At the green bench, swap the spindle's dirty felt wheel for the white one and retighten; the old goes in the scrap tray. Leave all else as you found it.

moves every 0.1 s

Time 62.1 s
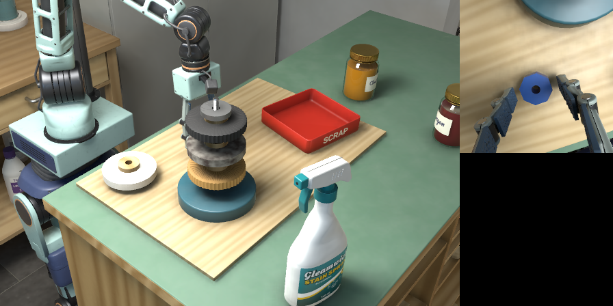C536 R482692538506600493426500433065e399594569

R500461497496503498500
R501453493495504497500
R503449489494505496512
R504449484493505495500
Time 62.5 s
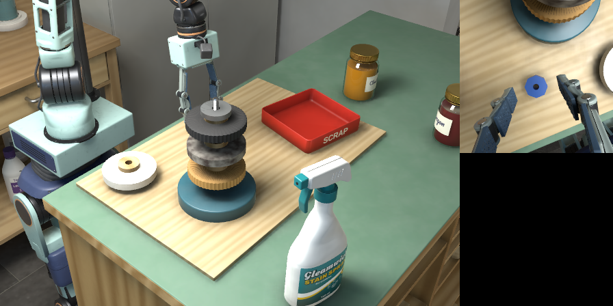C536 R483671534511598484422499438068e396593581

R505450480492505495500
R505453475492505495500
R506455471493506495500
R507457467492506495500
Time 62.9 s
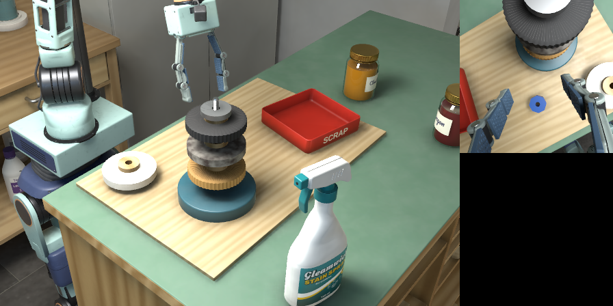C536 R485650523517594472417499445077e395593584

R508461464492505495500
R509464461492505495500
R509468458493505495500
R509475458494504496500
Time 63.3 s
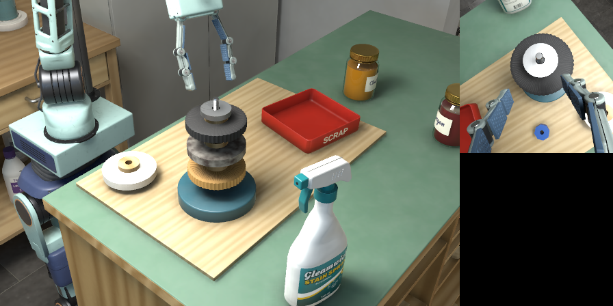C536 R489635506522589461413500451077e397594574

R509483461495504497500
R507494471496503498500
R504502482497501498500
R502503492
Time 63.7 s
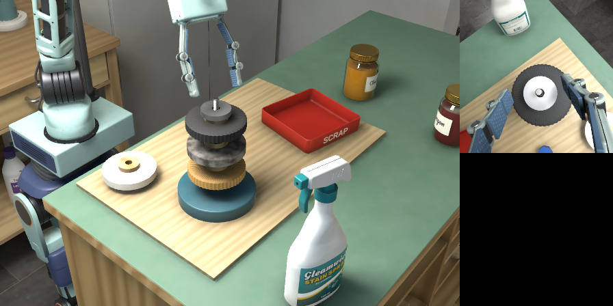C536 R491632495523587456411500454077e400595565

hold
hold
hold
R500506501
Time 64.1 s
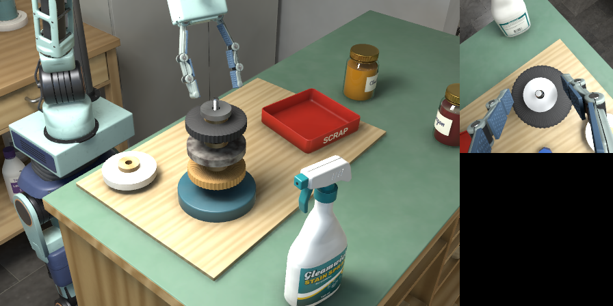C536 R492633495523587456411500454077e400595565

R500513500
R500517500
R500518500
R500515500
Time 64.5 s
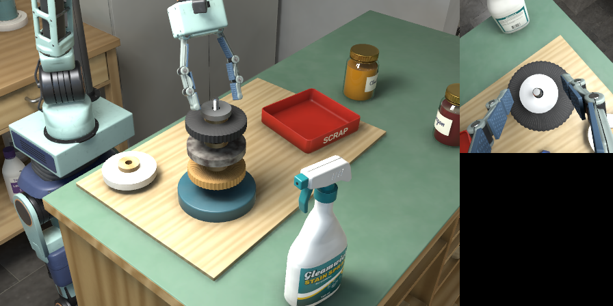C536 R492640495523587456411500454077e399595567

R500511500
R499507500
hold
R500500500
